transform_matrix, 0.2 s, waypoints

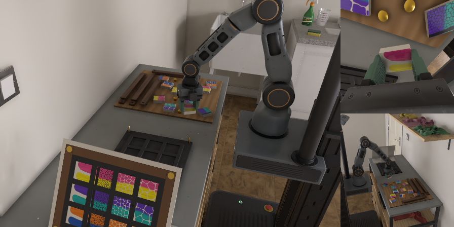R 394 0 79, 0 -1 -100, -87 -49 0, 51. Base. Camera 221 1071 737, 19 -82 -54, -97 -25 4
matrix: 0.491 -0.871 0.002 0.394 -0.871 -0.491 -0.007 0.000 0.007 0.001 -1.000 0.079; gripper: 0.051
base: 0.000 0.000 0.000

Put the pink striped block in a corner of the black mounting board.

matrix: 0.706 -0.708 0.007 0.430 -0.708 -0.706 0.000 0.096 0.005 -0.005 -1.000 0.081; gripper: 0.041
